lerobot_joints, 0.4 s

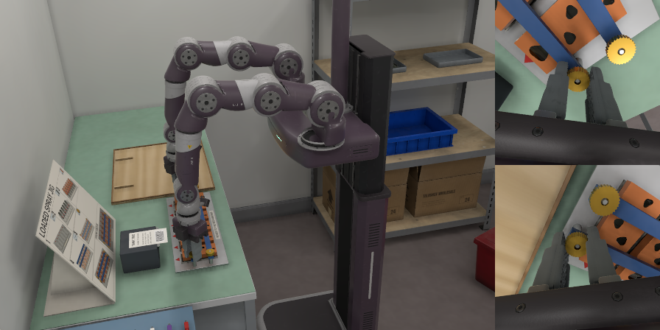R joints 2 73 -2 99 0 10 -40, 453 -200 52, -1 0 -100, -62 78 1, 23. L joints 1 73 -1 100 0 8 40, 455 194 52, 1 0 -100, -65 76 -1, 23. Torso joints 851. Base. Camera 498 1472 1031, -15 -86 -48, -98 20 -5
{"right_j1.pos": 1.7, "right_j2.pos": 73.3, "right_j3.pos": -1.8, "right_j4.pos": 98.9, "right_j5.pos": 0.2, "right_j6.pos": 10.0, "right_j7.pos": -40.2, "right_grip.pos": 25, "left_j1.pos": 0.7, "left_j2.pos": 72.9, "left_j3.pos": -1.3, "left_j4.pos": 99.6, "left_j5.pos": -0.3, "left_j6.pos": 7.9, "left_j7.pos": 40.3, "left_grip.pos": 25, "t1.pos": 851.3, "forward.pos": 0.0, "left.pos": 0.0, "turn_left.pos": 0.0}

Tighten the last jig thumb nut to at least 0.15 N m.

{"right_j1.pos": 1.8, "right_j2.pos": 72.6, "right_j3.pos": -0.5, "right_j4.pos": 98.2, "right_j5.pos": 2.3, "right_j6.pos": 9.9, "right_j7.pos": 8.5, "right_grip.pos": 14, "left_j1.pos": 0.7, "left_j2.pos": 72.4, "left_j3.pos": -0.1, "left_j4.pos": 98.6, "left_j5.pos": -0.8, "left_j6.pos": 8.7, "left_j7.pos": -9.8, "left_grip.pos": 14, "t1.pos": 851.4, "forward.pos": 0.0, "left.pos": 0.0, "turn_left.pos": 0.0}
